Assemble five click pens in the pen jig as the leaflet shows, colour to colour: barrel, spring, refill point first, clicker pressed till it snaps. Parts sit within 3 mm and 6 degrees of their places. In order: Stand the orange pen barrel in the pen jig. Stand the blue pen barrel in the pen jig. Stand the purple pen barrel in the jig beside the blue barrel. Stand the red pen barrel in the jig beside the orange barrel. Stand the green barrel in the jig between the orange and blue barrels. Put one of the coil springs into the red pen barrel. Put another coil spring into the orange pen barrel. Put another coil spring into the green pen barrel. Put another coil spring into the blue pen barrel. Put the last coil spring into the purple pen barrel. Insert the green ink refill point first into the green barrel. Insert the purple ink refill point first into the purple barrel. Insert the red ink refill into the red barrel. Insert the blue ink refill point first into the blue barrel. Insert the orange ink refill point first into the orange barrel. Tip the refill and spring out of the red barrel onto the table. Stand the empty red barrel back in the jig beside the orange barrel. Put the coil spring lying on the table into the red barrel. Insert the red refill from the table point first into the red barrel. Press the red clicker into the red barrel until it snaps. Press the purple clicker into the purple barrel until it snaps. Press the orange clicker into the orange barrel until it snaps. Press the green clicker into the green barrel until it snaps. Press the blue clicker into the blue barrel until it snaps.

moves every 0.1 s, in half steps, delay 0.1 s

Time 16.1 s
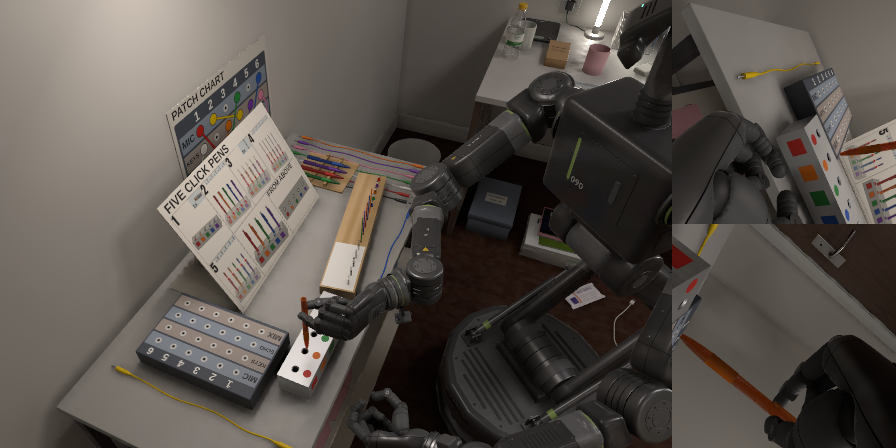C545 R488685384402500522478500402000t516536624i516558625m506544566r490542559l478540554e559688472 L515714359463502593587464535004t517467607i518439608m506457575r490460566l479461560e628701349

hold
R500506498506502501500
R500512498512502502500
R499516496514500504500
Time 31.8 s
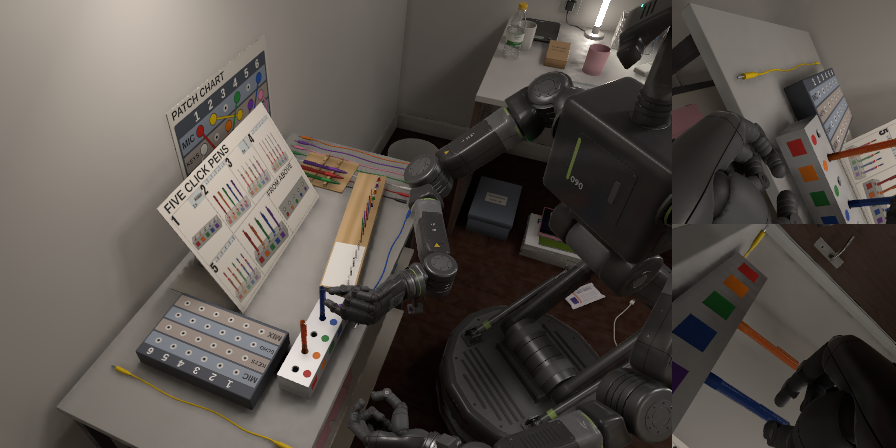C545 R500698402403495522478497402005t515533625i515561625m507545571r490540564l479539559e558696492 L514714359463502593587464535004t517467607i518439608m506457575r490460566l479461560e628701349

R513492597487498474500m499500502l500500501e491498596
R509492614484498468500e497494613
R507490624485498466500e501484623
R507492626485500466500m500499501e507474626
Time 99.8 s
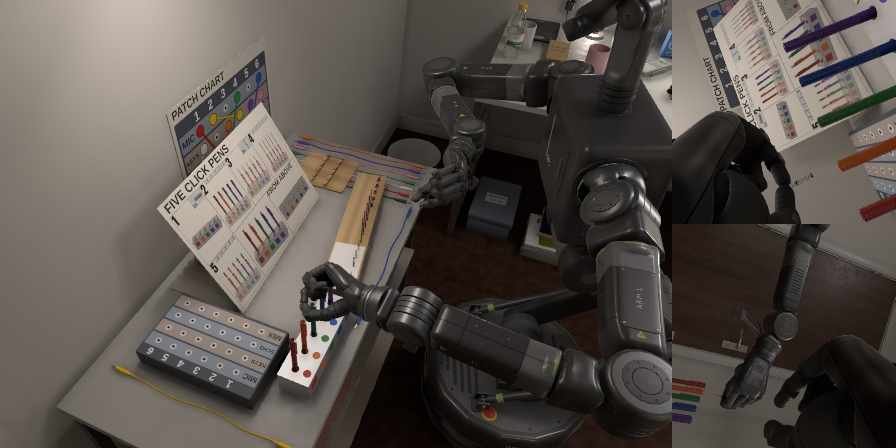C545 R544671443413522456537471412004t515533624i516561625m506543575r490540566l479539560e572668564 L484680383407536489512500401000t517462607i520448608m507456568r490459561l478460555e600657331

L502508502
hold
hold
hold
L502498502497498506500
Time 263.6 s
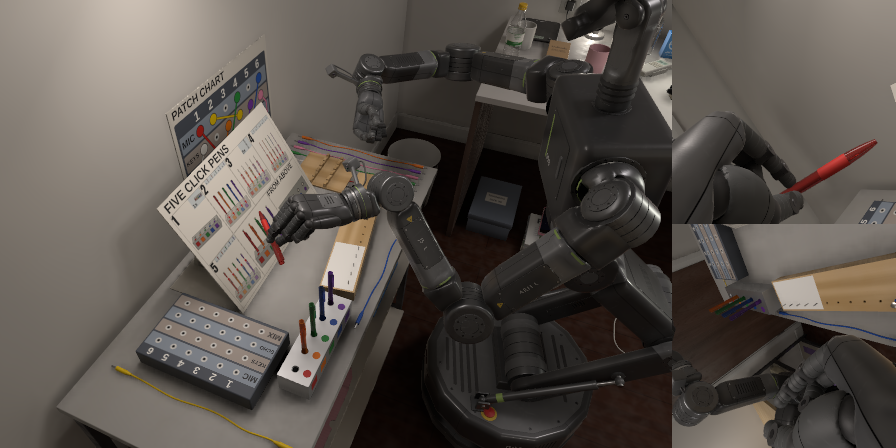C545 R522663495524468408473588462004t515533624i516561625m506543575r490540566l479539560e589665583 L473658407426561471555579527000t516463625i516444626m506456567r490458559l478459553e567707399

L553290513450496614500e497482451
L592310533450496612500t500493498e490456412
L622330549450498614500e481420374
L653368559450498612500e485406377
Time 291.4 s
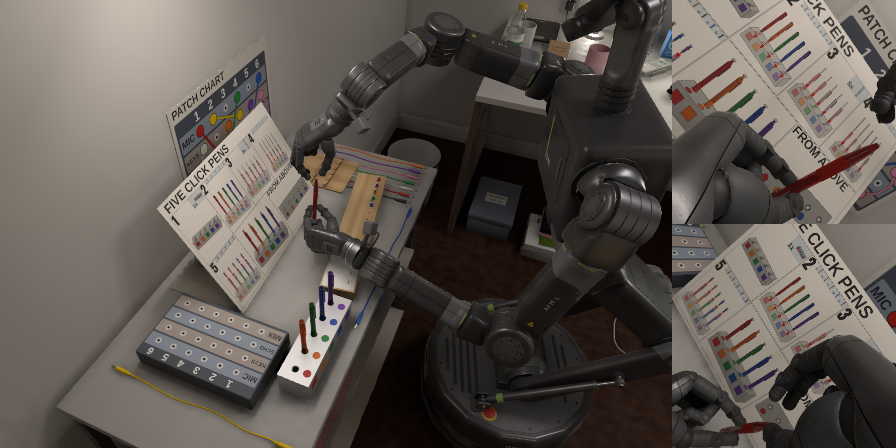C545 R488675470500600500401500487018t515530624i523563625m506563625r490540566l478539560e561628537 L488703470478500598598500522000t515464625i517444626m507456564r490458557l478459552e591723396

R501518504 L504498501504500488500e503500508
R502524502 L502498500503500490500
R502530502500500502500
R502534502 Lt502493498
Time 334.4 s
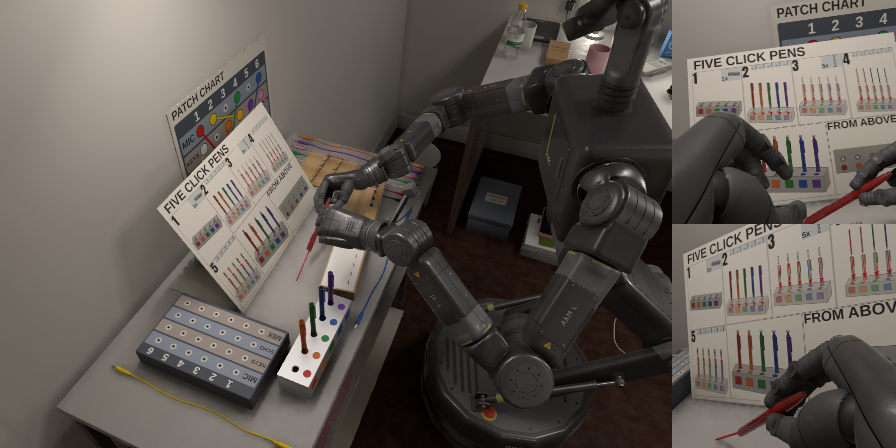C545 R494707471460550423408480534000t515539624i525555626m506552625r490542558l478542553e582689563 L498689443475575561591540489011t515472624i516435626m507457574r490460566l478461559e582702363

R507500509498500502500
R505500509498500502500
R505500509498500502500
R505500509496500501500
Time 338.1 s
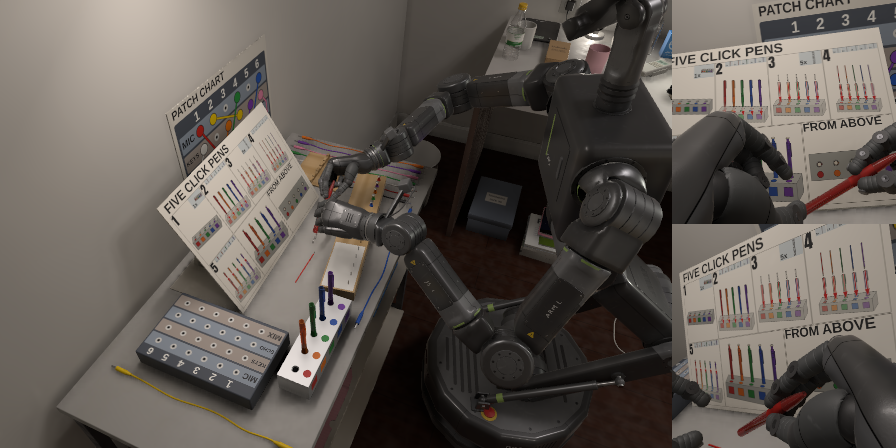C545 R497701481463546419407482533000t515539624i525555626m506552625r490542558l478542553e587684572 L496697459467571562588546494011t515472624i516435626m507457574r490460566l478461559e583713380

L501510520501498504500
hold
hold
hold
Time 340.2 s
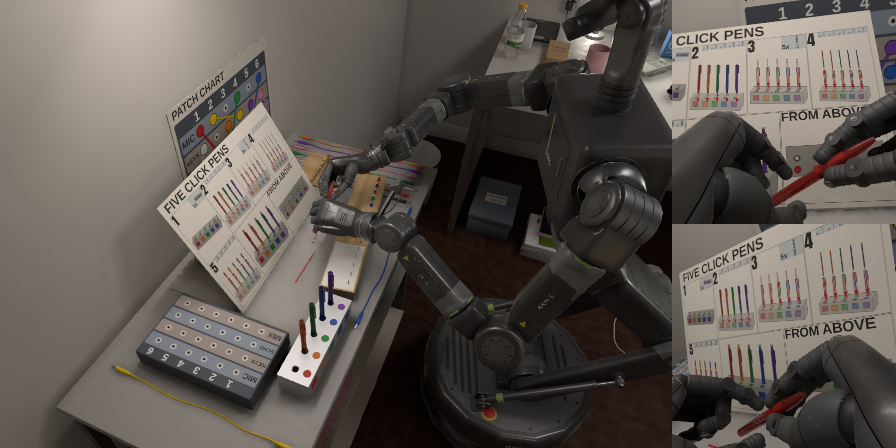C545 R496701481463546419407482533000t515539624i525555626m506552625r490542558l478542553e587684572 L492706471464569563588548498011t515472624i516435626m507457574r490460566l478461559e584718390

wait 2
Lt500496500i500507499
L500496500
Li500506500
Lt500496500i501504500
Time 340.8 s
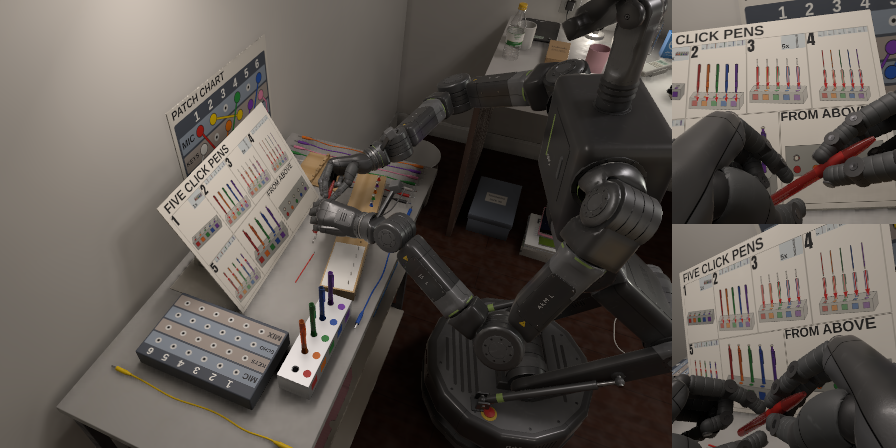C545 R497701481463546419407482533000t515539624i525555626m506552625r490542558l478542553e587684572 L492707471464568563588548498007t515470624i516439625m507457574r490460566l478461559e584718391

L502498500i501504500
Lt500496500i501505500
Lt500499499i500502499
Lt500495498i500505497m500500498r500499498l501499498
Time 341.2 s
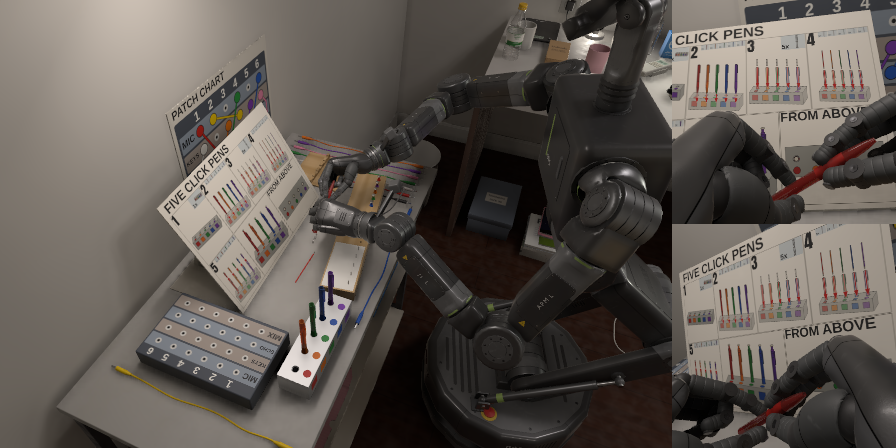C545 R497701481463546419407482533000t515539624i525555626m506552625r490542558l478542553e587684572 L492706471464568563588548498001t515466624i516443626m507457574r490460566l478461559e584718391

Rt501508497m500499499 Li500505498m500500497r500500497
Lt500494499i501505499m500500497l501500497
Lm500500497r500500497l500500498
Lm500500497r500500497l500500498
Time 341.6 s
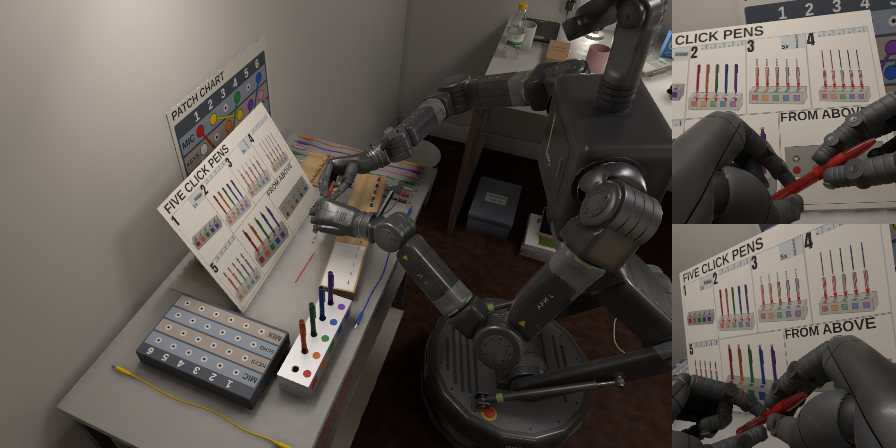C545 R497701481463546419407482533000t515539624i525555626m506553625r490542558l478542553e587684572 L492706471464568563588548498000t515466624i516444625m507457571r490460564l479460557e584718391

Lm500500497l500499498
Rt501504499i499496499m500499500 Lr500499498
Rt500500501i500499500m500499500
Rt500499500i500501500m500501500 Lm500499499r499499498l500500499
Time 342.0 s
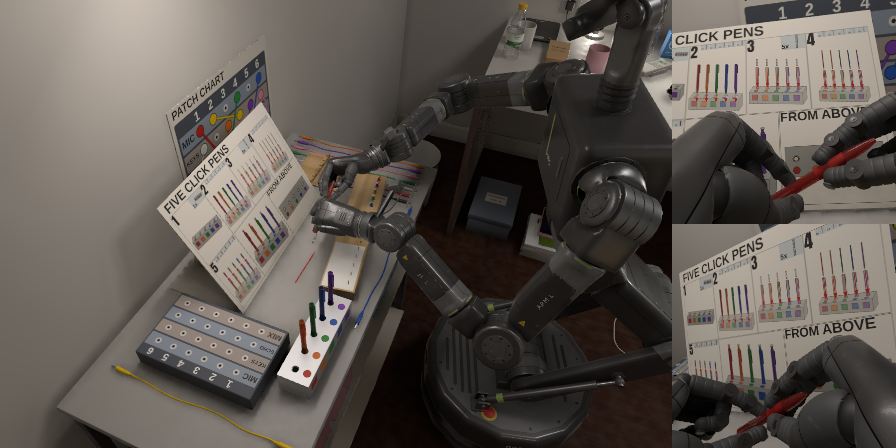C545 R497701481463546419407482533000t515539624i525555626m506553625r490542558l478542553e587684572 L492706471464568563588548498000t515465624i516444626m507457568r491460561l479460555e584718391

Rt500499500i500502500m500502500
Rt500498499i500502500m500503500
Rt500497500i500503500m500503500
Rt500493500i499508499m500509500r500499502l500500502
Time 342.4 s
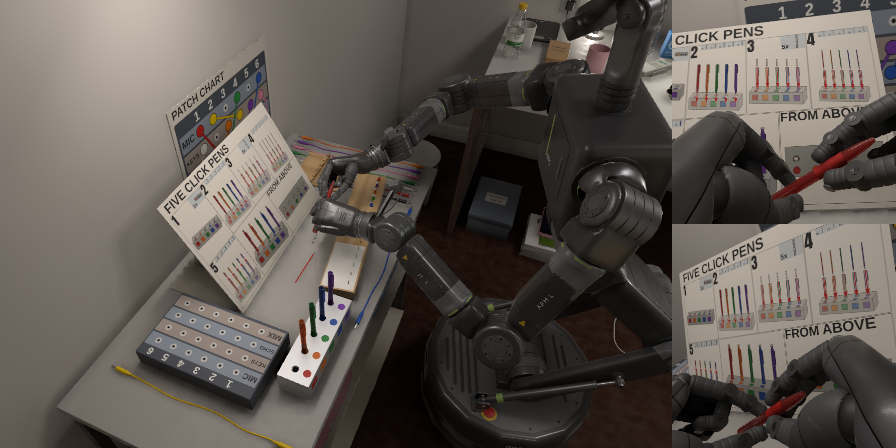C545 R497701481463546419407482533004t514537624i525558626m506555625r490542558l478542553e587684572 L492706471464568563588548498000t515465624i516444626m507456567r490459559l478460554e584718391

Ri499506499r500497503
Rt501496500i499503500m500505500r500499506l501498504
Rr500500505l500499503
Ri500499500
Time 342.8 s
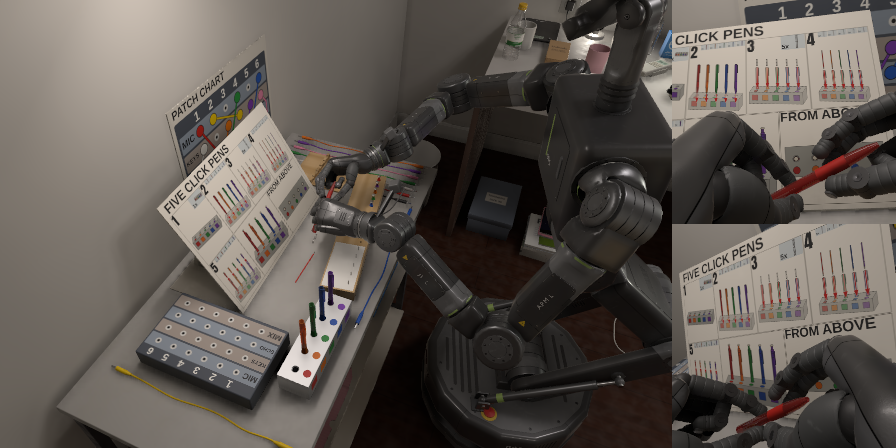C545 R497701481463546419407482533017t514531624i524564625m506563625r490540560l478541554e587684572 L492706471464568563588548498000t515465624i516444626m507456567r490459559l478460554e584718391

Rr500500502l500500502
Rr500500502
hold
R505492507 Lt502495499r500499500
R511484520l500499501
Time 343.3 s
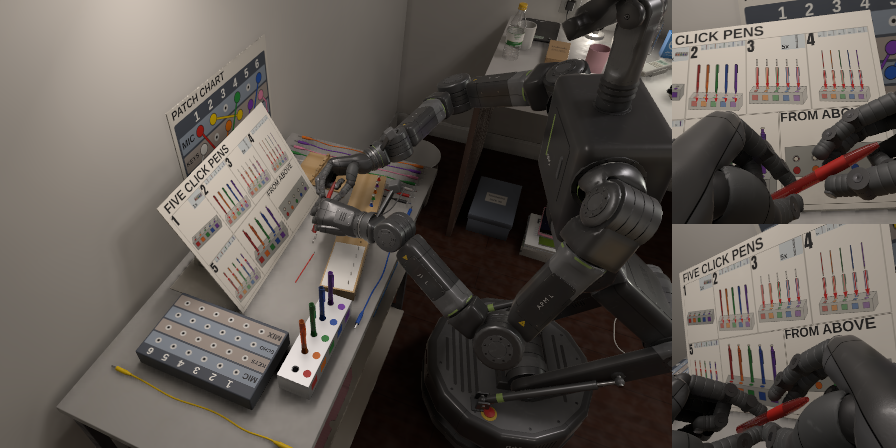C545 R497701481463546419407482533017t515530624i524563626m506563625r490541566l478540558e587684572 L492706471464568563588548498000t515465624i516444626m507456567r490459559l478460554e584718391

R516476530
R517472535
R515470534
R513468534l501500500
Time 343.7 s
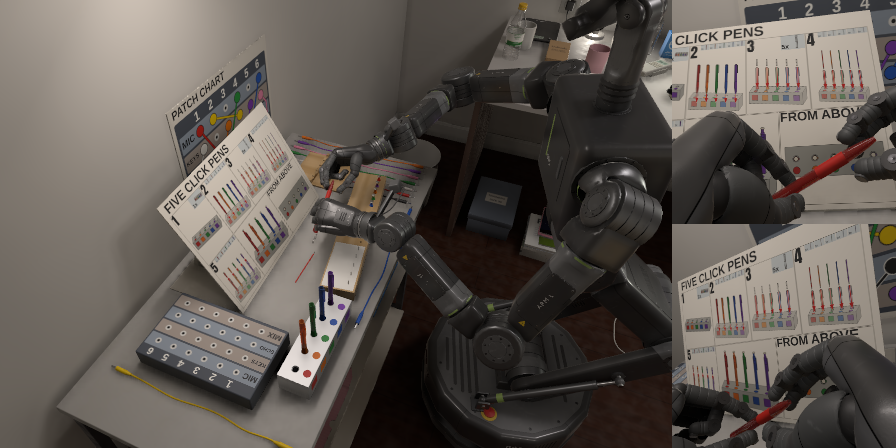C545 R499698486463546419407482533017t515530624i524563626m506563625r490541566l478539559e590681577 L492706471464568563588548498000t516465624i516444626m507456567r490458559l478460554e584718391

R514460532
R514448530e512454530
R513446526e510452528
R509454519e507460519
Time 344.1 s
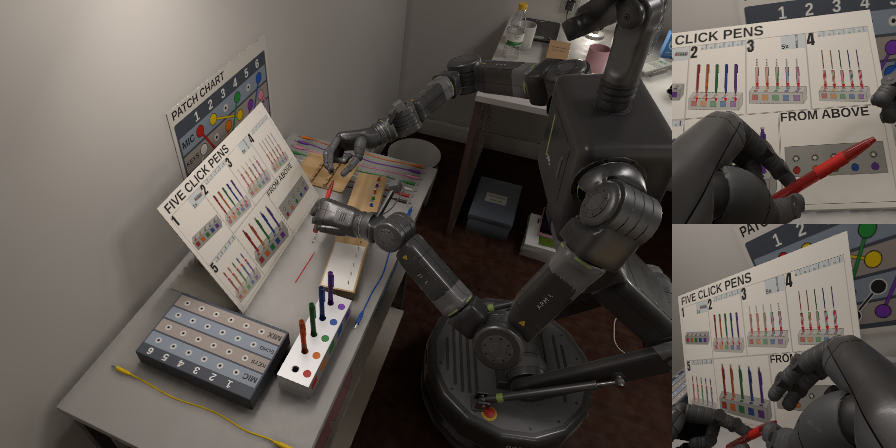C545 R502689493463546419407482533017t515530624i524563626m506563625r490541566l479539559e593675583 L492706471464568563588548498000t516465624i516444626m507456567r490458559l478460554e584718391

R507470511e505476511
hold
hold
hold
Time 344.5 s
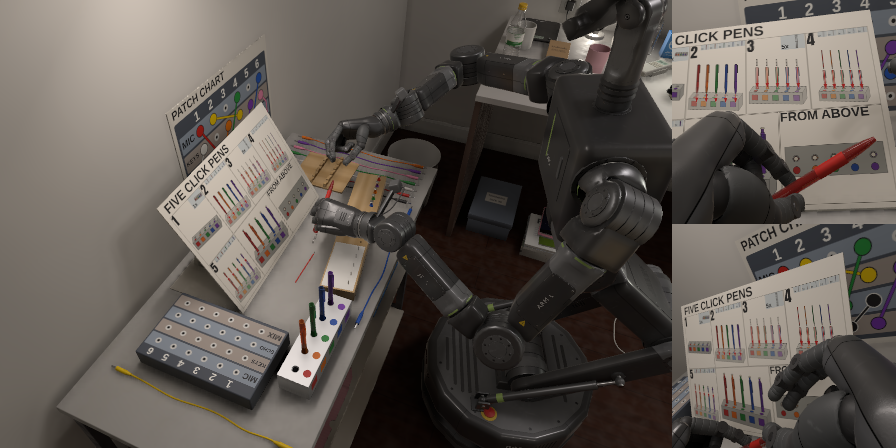C545 R503684496463546419407482533017t515530624i524563626m506563625r490541566l479539559e594669586 L492706471464568563588548498000t516465624i516444626m507456567r490458559l478460554e584718391

hold
Rt500499500i500502500
Rt500490502i499513503m499492494
Rt500475502i498528502m499482477 Lt500495498
Rt500465500i495535499m500483462
Rt500468496i492528495m501491461
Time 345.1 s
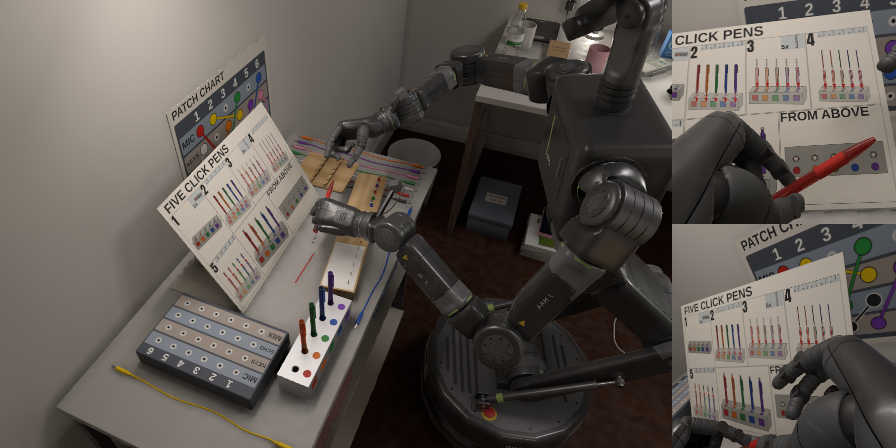C545 R503684496463546419407482533038t515513627i523584628m505548608r490541566l479539559e594669586 L492706471464568563588548498000t516465624i516444626m507456567r490458559l478460554e584718391

Rt500481496m501497477
hold
Rm500500495
hold
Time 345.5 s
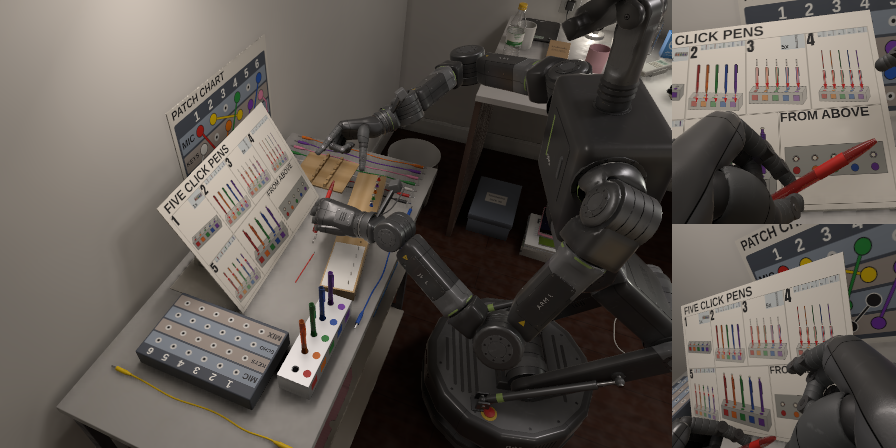C545 R503684496463546419407482533068t515488623i516601625m506542577r490541566l479539559e594669586 L492706471464568563588548498000t516465624i516444626m507456567r490458559l478460554e584718391

Rm500501498
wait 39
Lt500496499i501506498
hold
hold
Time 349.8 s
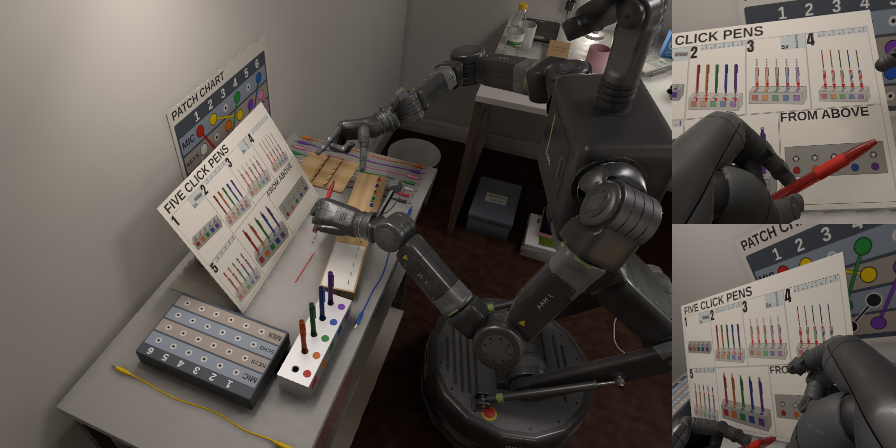C545 R503684496463546419407482533070t515488623i515601625m506543574r490541566l479539559e594669586 L492706471464568563588548498000t516465624i516445626m507456567r490458559l478460554e584718391

hold
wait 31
Rt500509501i500496500 L502482498
Rt500515501i500491500 L502462498500500502500
Rt500514499i500491500 L502446498495502507500
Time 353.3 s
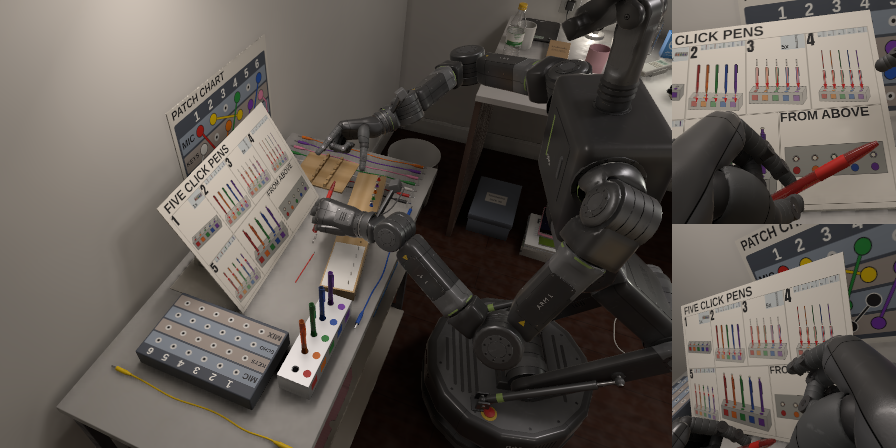C545 R503684496463546419407482533066t515490623i515600626m506543574r490541566l479539559e594669586 L492706471464568563588548498000t515466624i517445625m507456567r490458559l478460554e583718391

Rt500512494i500494498 L502438500488504513500
Rt500512486i499492490 L505428497481506520500e458466480
Rt500511485i500488483 L505420491477508523500e458460470
Rt501509489i501490485 L512426473474510527500e468458453
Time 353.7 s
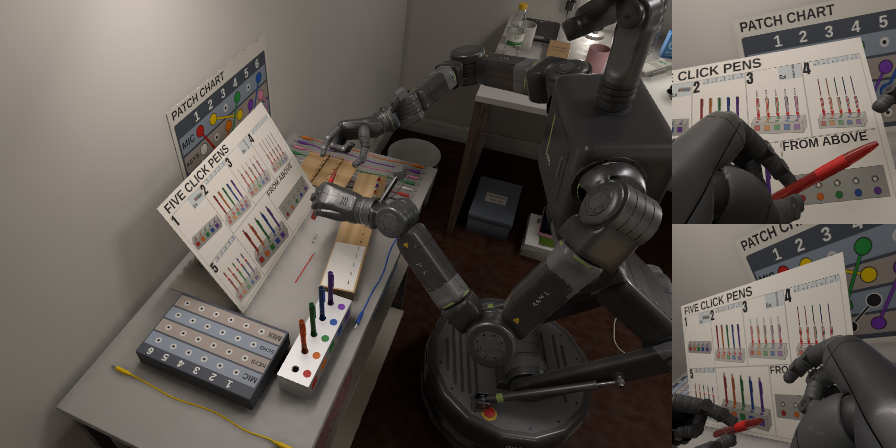C545 R503684496463546419407482533040t515510618i515587623m506543574r490541566l479539559e594669586 L492694471460570559583555493000t515466624i517445625m507456567r490458559l478460554e578714389

R503496496t502511495i502491492 L516438454474510529500t501495499e484460437
R507496491505498505500t501511498i501490498 L522456430474510529500e506462414
R515494482511496510500t501511499i501490499 L526466415474510529500e522456398
R520492472518492517500i501489500 L527474409474508529500e535450392
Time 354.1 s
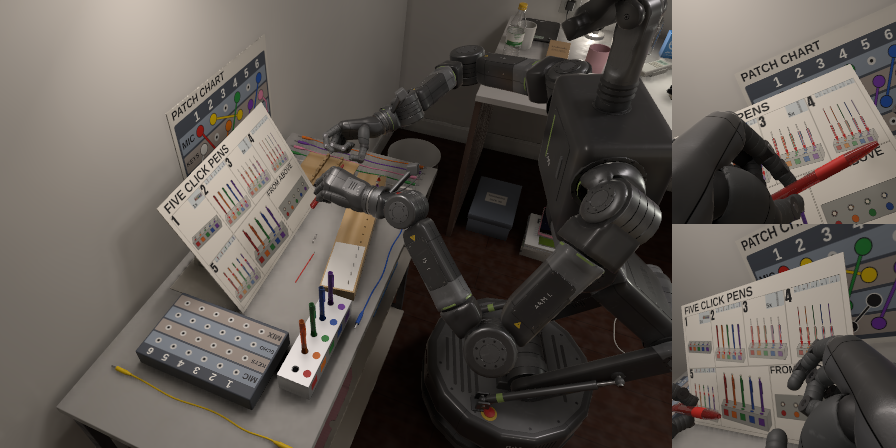C545 R503684495463546420407481532019t517523607i517572608m506543574r490541566l479539559e594669586 L494682462450571549571567476000t516466624i517445625m507456567r490458559l478460554e574706377

R525490465523490521500i501495500 L527476409474508529500e543442391
R528490459527488524500t501503500i501495500 L527476409472510528500e551434392
R532490456529488526500t499495500i500497499 L527476409472510528500e559424395
R532490456531488526500t500498499i501494498m500500497r500500497l500500498 L527476409474510529500e564416402
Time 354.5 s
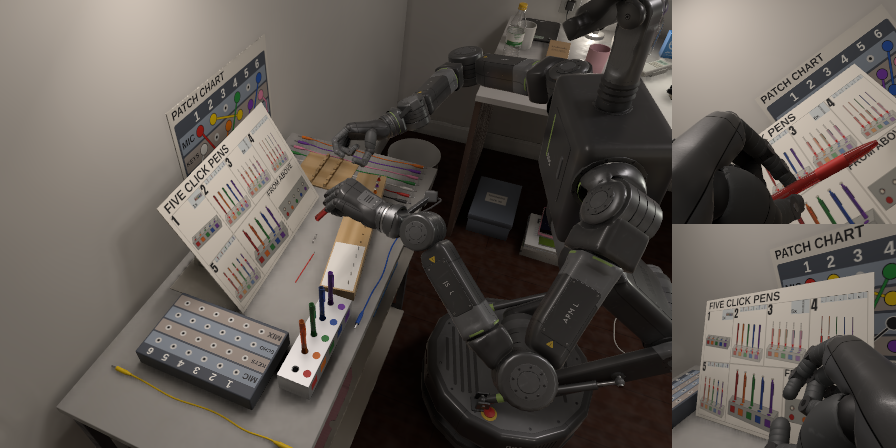C545 R507683489461553425409465522007t518531606i518563608m506543574r490541566l479539559e593669584 L499677444438568540555573459000t516466624i517445625m507456567r490458559l478460554e582695356

R532490458531488526500t500501500i500499500m500501500r499500500l500500501 L527476409474510529500e571404407
R532488458531488526500m500500501r500500501l500500501 L522478410474508529500e574394419
R532488458531488526500t500504501 L518476412472508528500e572388433
R532490458531488526500t500501499i500498499m500499500r500500499 L508476412472508528500
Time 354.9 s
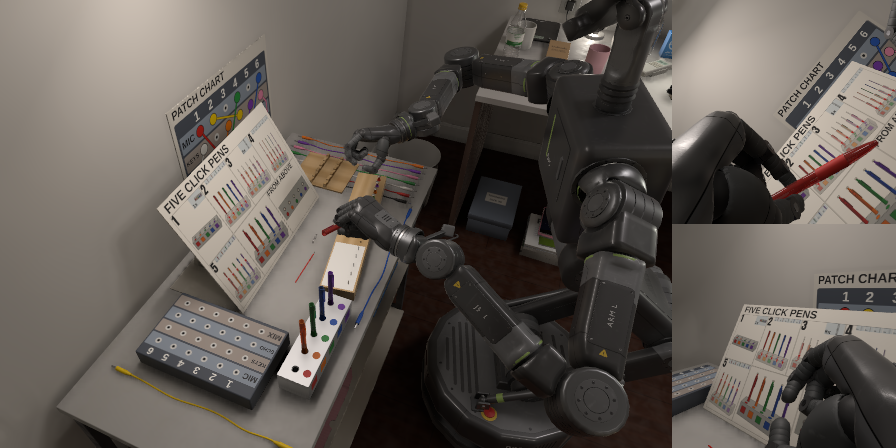C545 R513681481456561434416446506006t517531606i518560608m506544574r490540566l479539559e589669582 L503672425427561532537574443000t516466624i517445625m507456567r490458559l478460554e596677337

R532492458531488526500t500502500i500501500m500501500r500499500 L496476415472510528500
R532490460529488526500t500501500i500501500m500501500 L481474419474510527500
R532492458529486526500r500500501 L468472421474510529500
R532490460531488526500e471478478 L461472420474508529500
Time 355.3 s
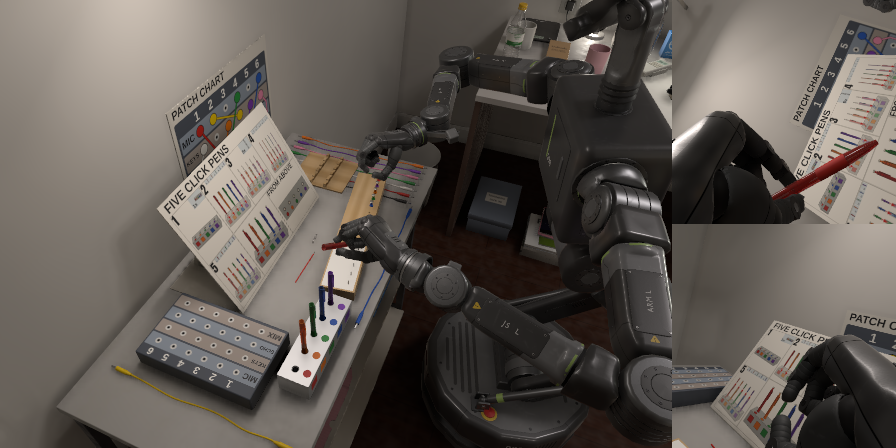C545 R518680473451565442426434489004t517533606i518561608m506544574r490540566l479539560e584667579 L503668409419552527521568430000t516466624i517445625m507456567r490458559l478460554e606656329

R532492458531488526500m500499500e469474476 L459472420472508528500
R532490458531488526500 L459472420472508528500
R532492458531486526500 L458474422472508528500
R534492460531486526500 L460480424472508528500
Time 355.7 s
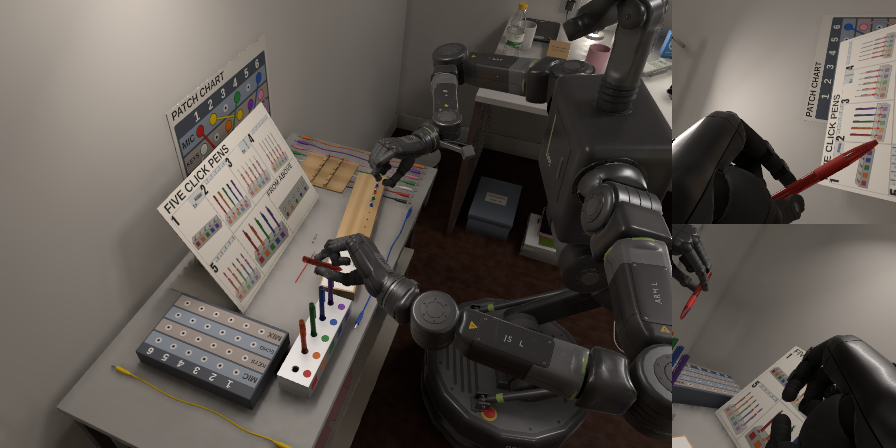C545 R524679465443567452440426468004t517533606i518561608m506544574r490540566l479539560e578663574 L494662393411540523504556417000t516466624i517445625m507456567r490458559l478460554e606652329

R534492460529488526500 L461488428472508528500
R532492460529488526500 L468508441472508528500
R532492458531488526500e465462459 L478530457474508529500
R532492460531488526500e466456455 L487554474474508529500
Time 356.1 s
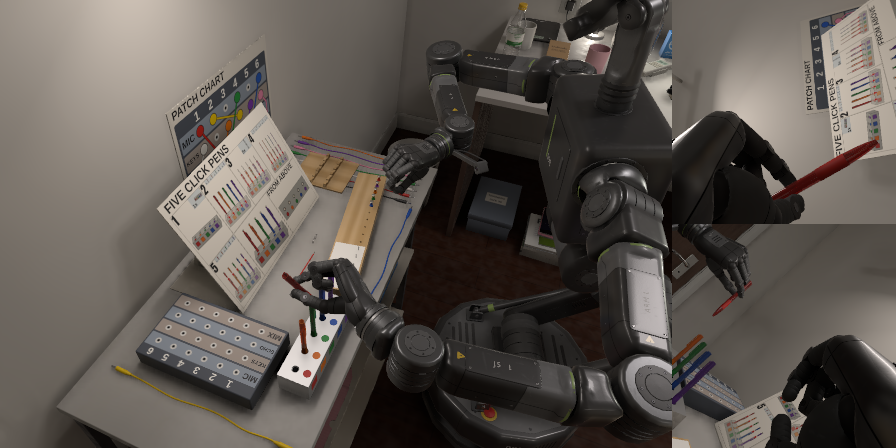C545 R530677456434565461460426446004t517533606i518561608m506543574r490540566l479539560e572659567 L485660376406524523487536408000t516466624i517445625m507456567r490458559l478460554e602660331

R534492460531488526500 L494572485474508529500
R534494460531488526500 L497588494472508528500
R534492458531488526500 L500590498474508527500
R534494458531488526500 L502586502477508523500
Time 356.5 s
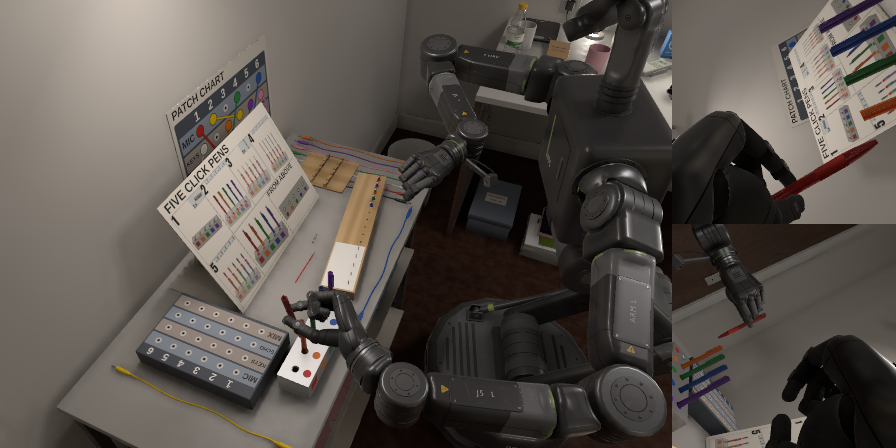C545 R536676448426559469478434428004t517533606i518561608m506543574r490540566l479539560e566650559 L483673372404510525476516404000t516466624i517445625m507456567r490458559l478460554e599670334

R532494460531488524500e478450440 L502574502483506518500
R531494462529488524500e480446439 L502556502490502511500
R531492462529488526500 L504538503495500503500
R534494460531488526500 L502520502
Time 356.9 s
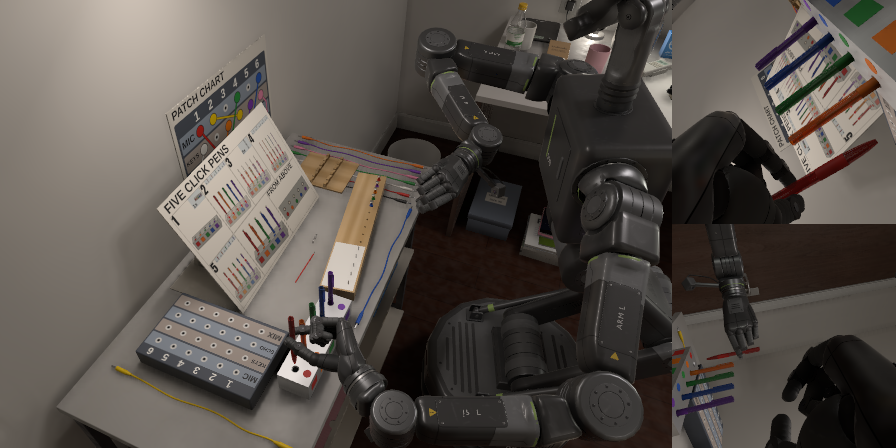C545 R541675439418551474495449414004t517533606i518561608m506543574r490540566l479539560e561641547 L483688372404500529471501404000t516466624i517445625m507456567r490458559l478460554e598679338

R533492462531488526500
R529494466527488522500
R524494471522490519500
R519496480516494514500
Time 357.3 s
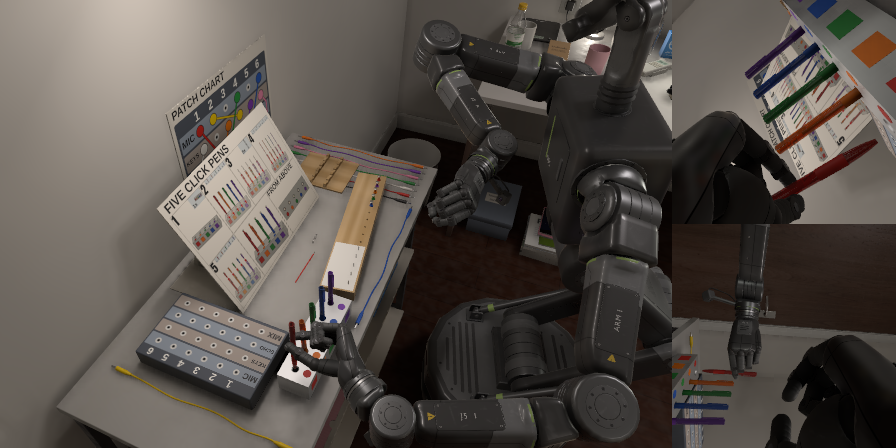C545 R547674432413542477508466406004t517533606i518561608m506543574r490540566l479539560e559632535 L483691372404500528472500404000t516466624i517445625m507456567r490458559l478460554e598681338

R514498488511496510500e502476468
hold
hold
hold
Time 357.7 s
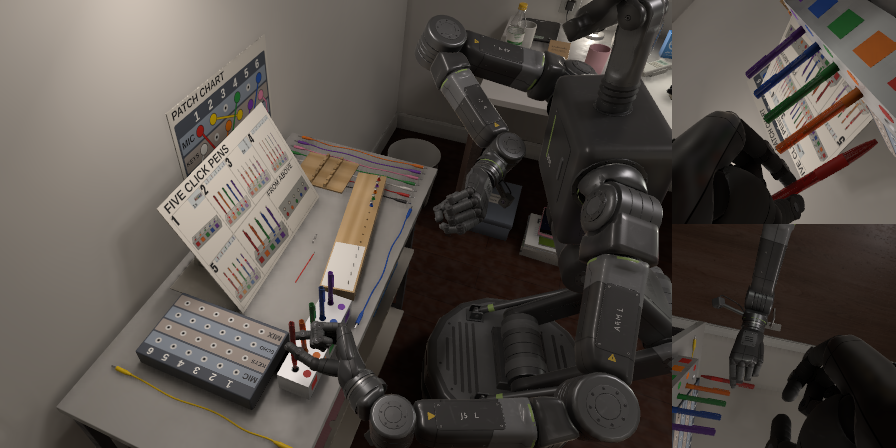C545 R550673428410537477515477404004t517533606i518561608m506543574r490540566l479539560e560627529 L483691372404500528472500404000t516466624i517445625m507456567r490458559l478460554e598680338

hold
R502496500
hold
L504496503
hold
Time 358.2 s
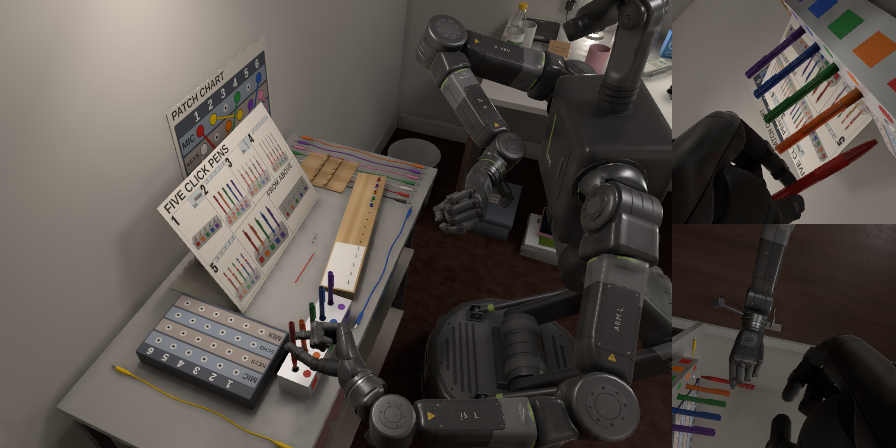C545 R550673428410537477515477404004t517533606i518561608m506543574r490540566l479539560e560627529 L483691372404501528472500404000t516466624i517445625m507456567r490458559l478460554e598680338

hold
L502496502
hold
Lt502495498i500505498
L502500502
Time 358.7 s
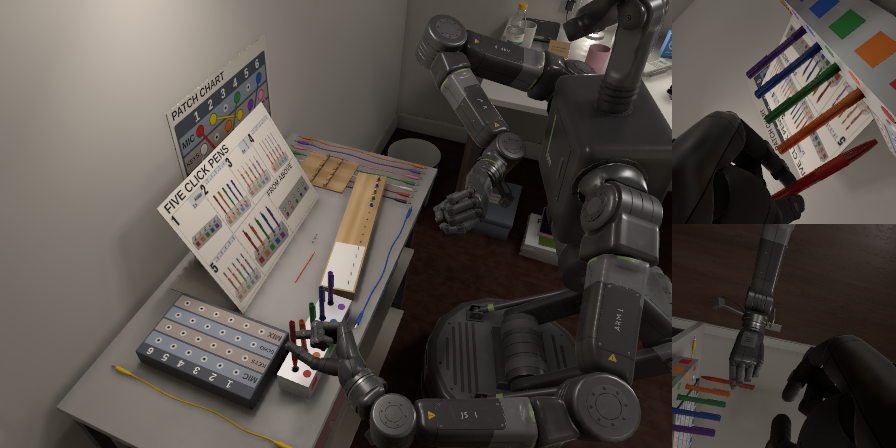C545 R550673428410537477515477404004t517533606i518561608m506543574r490540566l479539560e560627529 L483691373404501528472500404000t516466624i517445625m507456567r490458559l478460554e598680338

L499508504504502501500
L499520506506500501500
L499522506506500501500
L501520504
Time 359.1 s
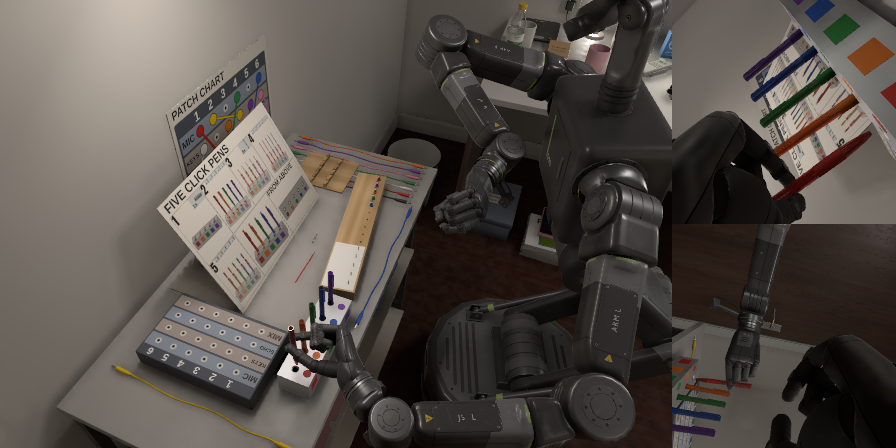C545 R550673428410537477515477404004t517533606i518561608m506543574r490540566l479539560e560627529 L483694373404500529471503404000t517466624i516445625m507456567r490458559l478460554e597682339

L502522502
L502528502
L502534502
L502528502t498498500i500501500
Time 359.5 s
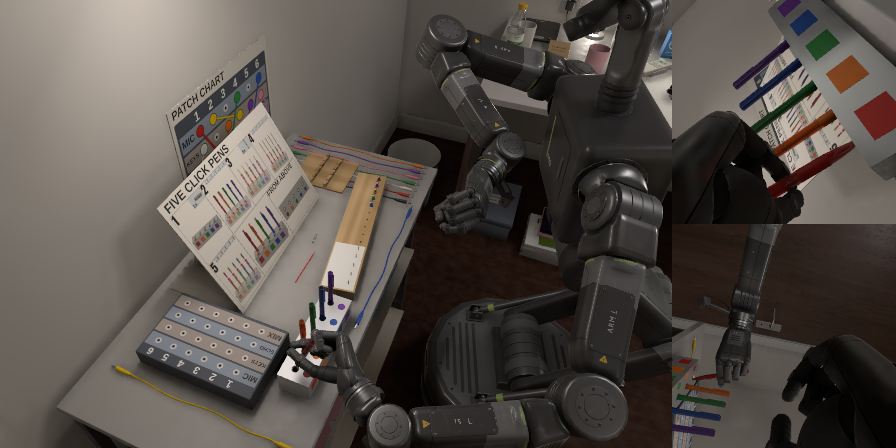C545 R550673428410537477515477404004t517533606i518561608m506543574r490540566l479539560e560627529 L482699373404499529471503404000t517462623i517449624m507456567r490458559l478460554e597685341

L502518502
hold
R504498503 Lt499500501i500500501m500501508r500502507l500501506
Lt499499501i500501501
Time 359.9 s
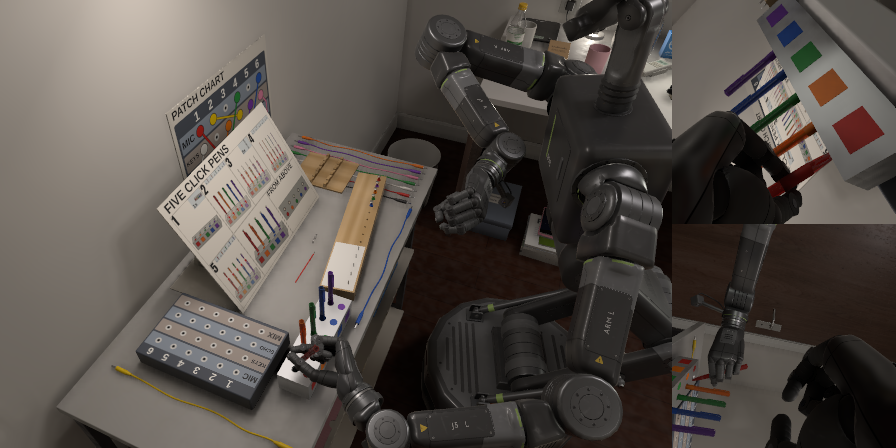C545 R550673428410537477515477404004t517533606i518561608m506543574r490540566l479539560e560627529 L482702373404499529471503404000t516462623i517448624m507456567r490458559l478460554e596687342

Lt499498501
Lt500496500
Lt500495500
Lt501496499i501505499m500500499
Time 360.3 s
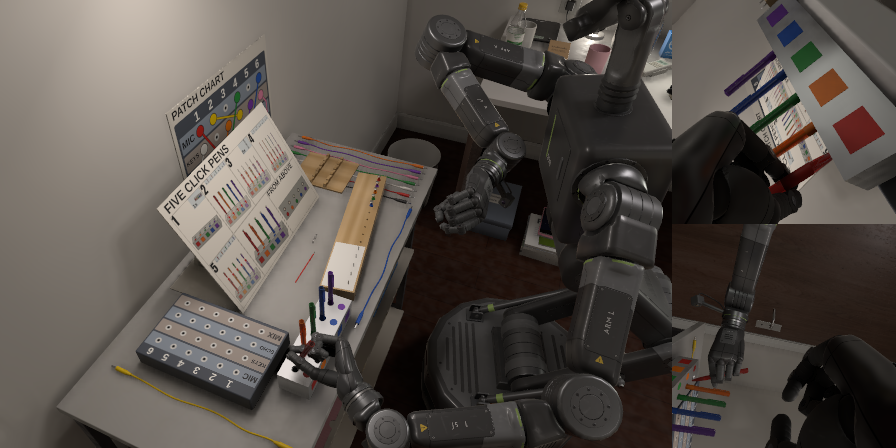C545 R550673428410537477515477404004t517533606i518561608m506543574r490540566l479539560e560627529 L482702373404499529471503404000t515461625i517448626m507457575r490460566l478461559e596687342

R502498502 Lt501495498i501507498m500500497r500500497l501500498
L504498501500502500500
L504498501502506500500t500492498i501507498m500500497r500500497l501500497
L502498500502506500500m500500497r500500497
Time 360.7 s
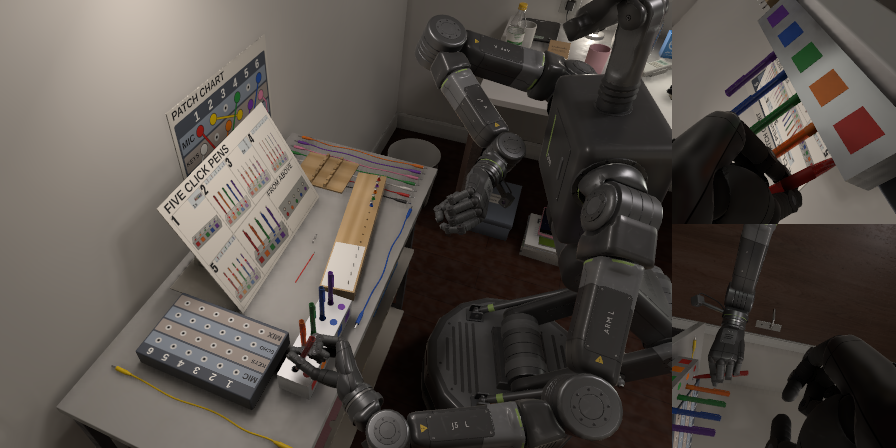C545 R550673428410537477515477404004t517533606i518561608m506543574r490540566l479539560e560627529 L483702373404499530470503405000t515461624i517450625m507457572r490460563l479461558e596687342

L502498502502506498500m500500497l500500498
L504498503502508498500m500500497r500499498l500499498
Lm500500497r500499498l500499498
L502496500502506500500m500499498
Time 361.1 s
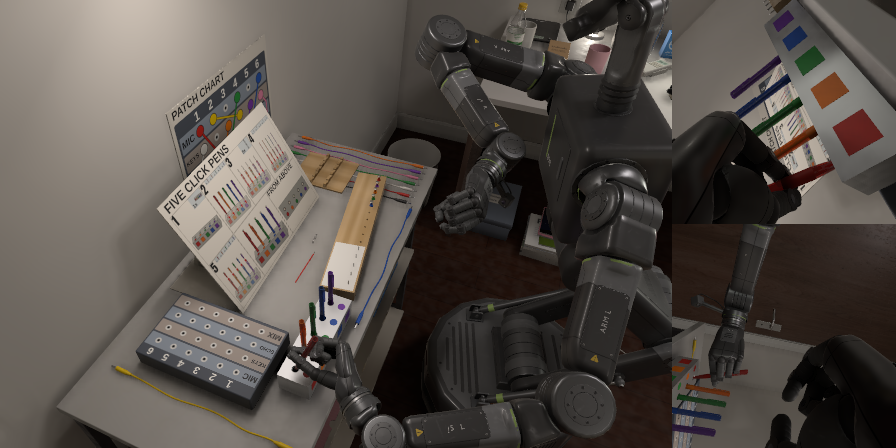C545 R550673428410537477515477404004t517533606i518561608m506543574r490540566l479539560e560627529 L483703373406499534466505406000t515460625i517449626m507456568r490460561l479460555e594687343

L502496500500508500500t501493498r500499499
L502496502500508498500
L502496502502506498500
L504498503502506498500
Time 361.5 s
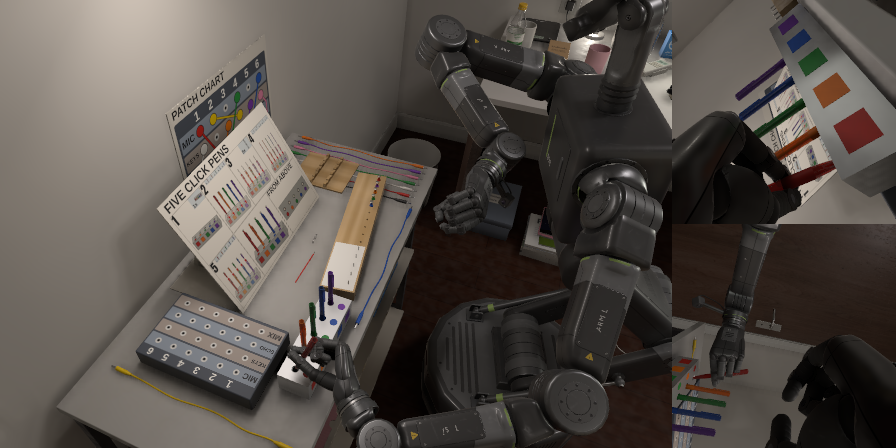C545 R550673428410537477515477404004t517533606i518561608m506543574r490540566l479539560e560627529 L483703374408500539461506408000t515460625i517449626m507456566r490459559l478460554e592687344

L504498501502506500500
L504498501502508500500
L502496502502508500500
L502496502502506498500
